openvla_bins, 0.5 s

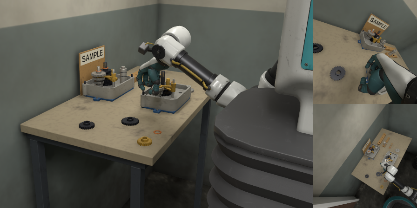R -31 -35 1137, -9 95 31, -56 -31 77, 18, tips 17 24 107, 17 70 107, 6 43 74, -10 40 66, -21 39 59. Base. Camera 1261, 4 -93 -36

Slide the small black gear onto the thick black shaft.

103 156 111 126 62 107 47 128 128 128 128 128 128 128 128 128 128 128 128 128 128 128 128 128 128
